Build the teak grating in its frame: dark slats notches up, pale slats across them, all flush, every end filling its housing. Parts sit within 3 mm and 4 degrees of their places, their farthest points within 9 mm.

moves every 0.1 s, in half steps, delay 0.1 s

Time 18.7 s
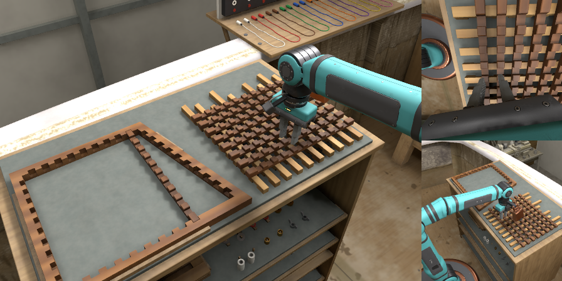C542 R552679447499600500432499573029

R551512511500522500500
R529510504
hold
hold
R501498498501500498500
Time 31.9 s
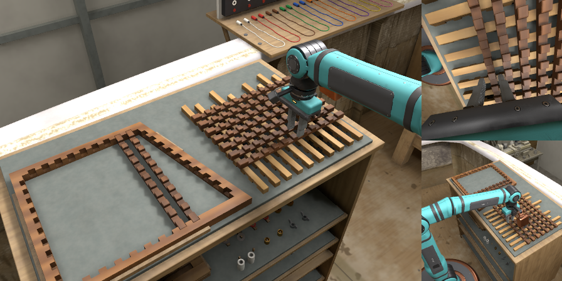C542 R557682458500600500445500583029

R500524500
R500534500
R501536498
R501526498
hold
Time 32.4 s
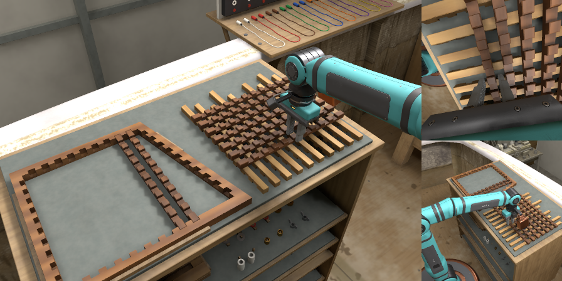C542 R557688458500600500444500583029

hold
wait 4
R499498497
hold
hold
hold
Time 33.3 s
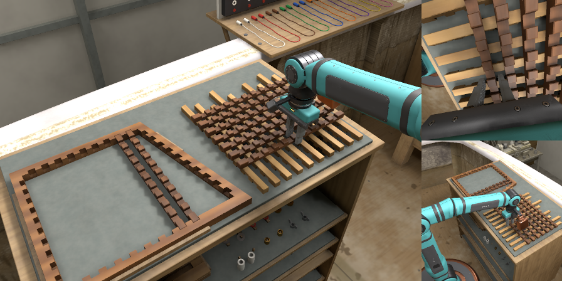C542 R556689458500600500444500583029

R501498498500500500472
hold
hold
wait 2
R500484500
R498468499
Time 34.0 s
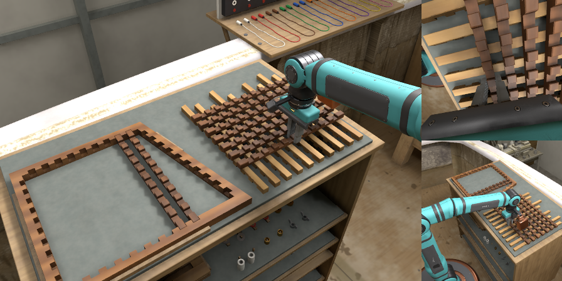C542 R556689458500600500444500583018

R476448489500490500500
R446440476500478500500
R416444467500466500500
R395460460500458500500
R385476457499454502500
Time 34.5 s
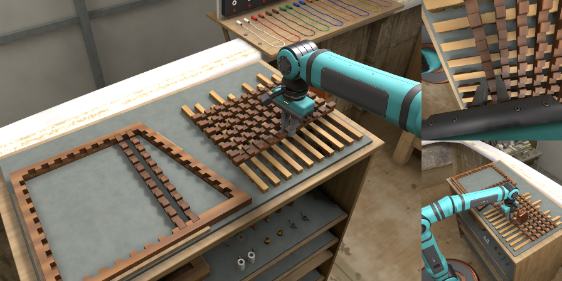C542 R549680455501600500436500577018

R384488454499452501500
R383494455500452503500
R383498455500452503500
R382498455499452503500
R382498453498452501500
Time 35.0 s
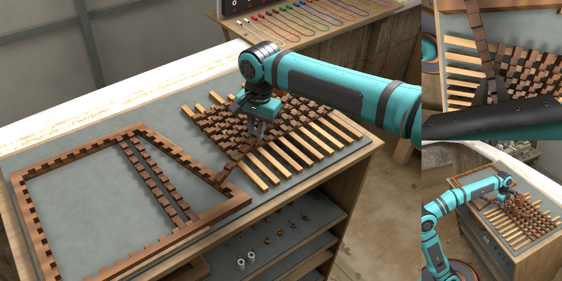C542 R524677446500600500414500551018

R381498454500452500500
R382498453501452502500
R382498454501452502500
R384498455499452502500
R383498455498452502500
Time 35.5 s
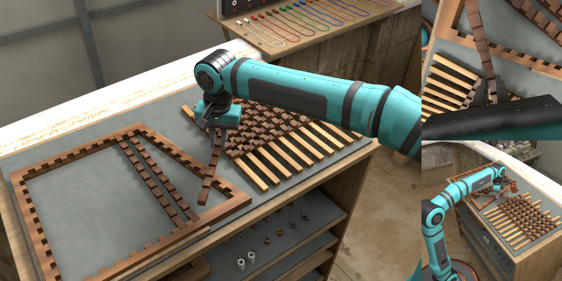C542 R499677437501600501401500517018

R383500455498452500500
R383500455498452500500
R384498455498452502500
R385500454498452502500
R384502455498452502500
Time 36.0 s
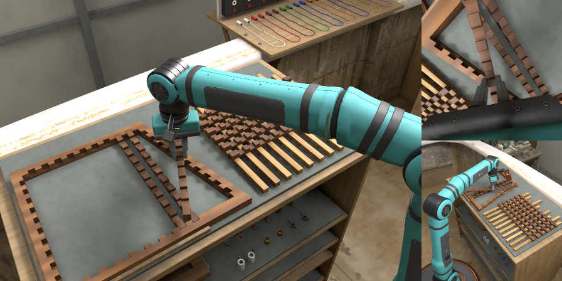C542 R474677427501600500402501481018

R385508457498454501500
R390516457497456501500
R413526465497464501500
R440534476500476500500
R470532487500486500500
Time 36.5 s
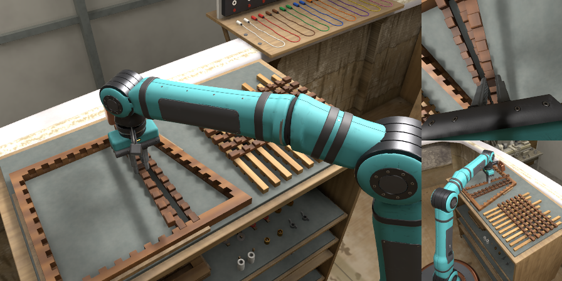C542 R450680419501600499414500450018

R489524495
R499514497
hold
hold
hold
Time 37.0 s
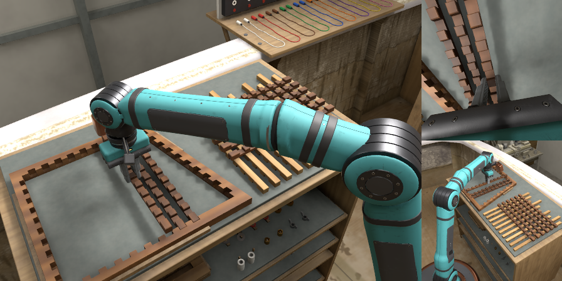C542 R446685417501600499417500444018

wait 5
R504500498
R504504498
R504506498
R503506499
R499502502
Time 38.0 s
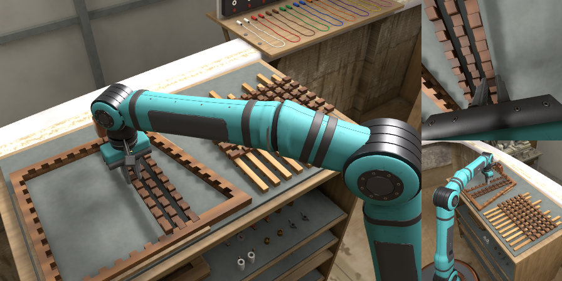C542 R446687417501600499417500445018

R498500503
R499500502502500501500
R502504501503500502500
R503508499
R503512499
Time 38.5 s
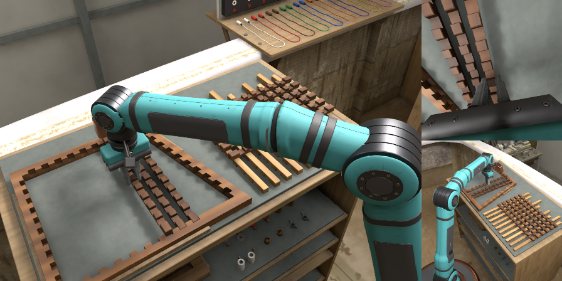C542 R445688417500600500417500445018

R503516499
R501518498
R501520498
R501520498
R503520499
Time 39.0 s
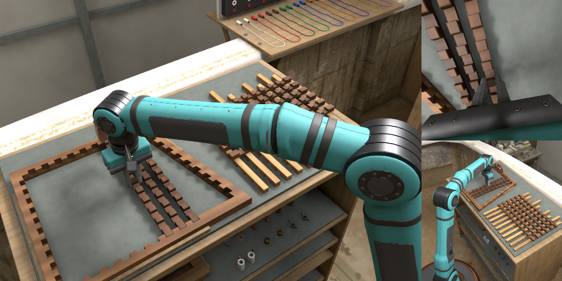C542 R445691417500600500417500444018

R503518499
hold
hold
R501506498
R501502498
hold
hold
R503496499
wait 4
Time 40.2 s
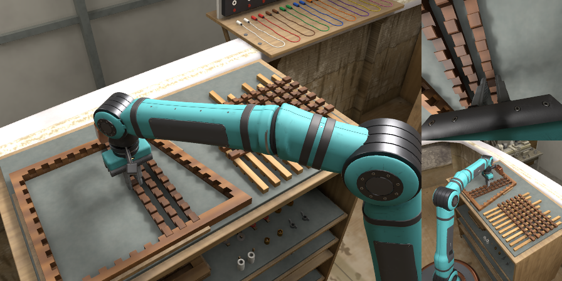C542 R446692417500600500417500445018

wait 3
R503496499500500500511
hold
hold
R501484498
R501462498
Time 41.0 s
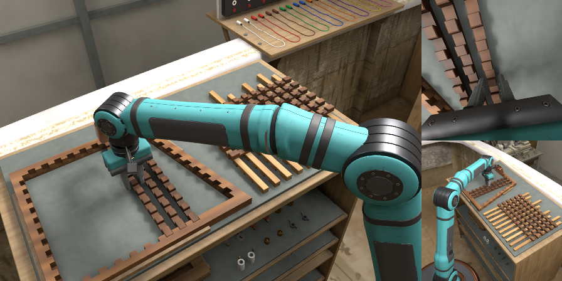C542 R446692417500600500417500445029

R511444502501504503500
R527438511501510503500
R553444521500522500500
R578456533500532500500
R597470544500540500500
